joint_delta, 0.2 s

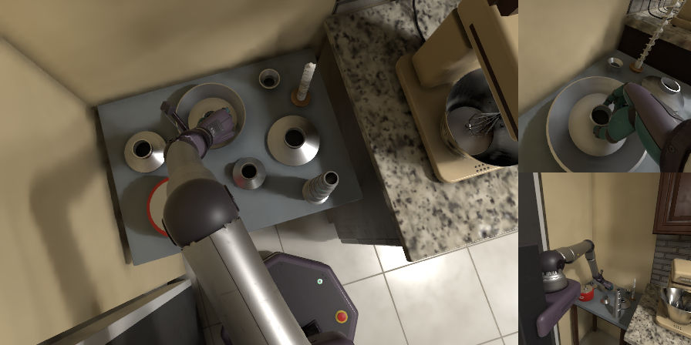R joints 2 86 1 64 96 -37 -10, 687 -125 806, 41 0 -91, 0 -100 0, 27, tips 14 16 124, 15 73 125, 6 43 67, -10 39 60, -21 39 54. Torso joints 850. Base. Camera 345 -60 1803, 15 -9 -98, -52 -85 0

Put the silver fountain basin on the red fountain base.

R505447506545504495488486t502518497i502483496m500500497r500501497l500501498 B500500500
